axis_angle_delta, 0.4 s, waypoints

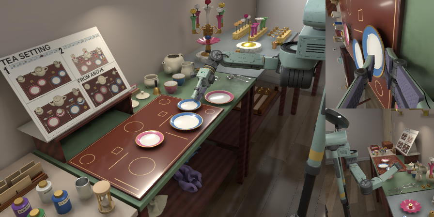R 639 37 36, 6 87 -50, -3 -50 -87, 18. Base. Camera 120 1090 643, 49 -72 -49, -85 -51 -9

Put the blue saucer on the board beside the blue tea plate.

position: 0.0 -0.5 0.2; rotation: 0.98 -0.19 -0.10 0.2; gripper: 1.9
base: 0.0 0.0 0.0
